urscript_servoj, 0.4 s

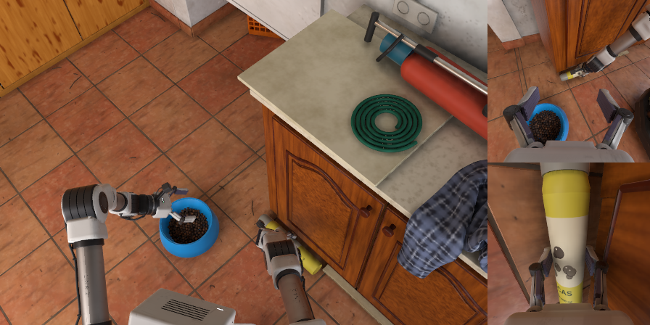R joints 70 -13 41 113 30 26, 648 -178 33, 33 -33 -88, 63 -62 47, 55. L joints 118 10 96 84 -52 26, 624 142 390, 29 -79 -54, -94 -34 -1, 96. Torso joints 127. Camera -119 -188 1807, 54 9 -84, 5 -100 -8
servoj([1.2210, -0.2270, 0.7151, 1.9677, 0.5239, 0.4595]) # right
rq_move(110) # right
servoj([2.0639, 0.1765, 1.6672, 1.4688, -0.9008, 0.4620]) # left
rq_move(0) # left
set_torso([0.127])

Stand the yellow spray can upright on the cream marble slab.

servoj([1.2567, -0.2358, 0.7784, 1.9349, 0.5149, 0.5113]) # right
rq_move(136) # right
servoj([2.0645, 0.1767, 1.6680, 1.4691, -0.9008, 0.4612]) # left
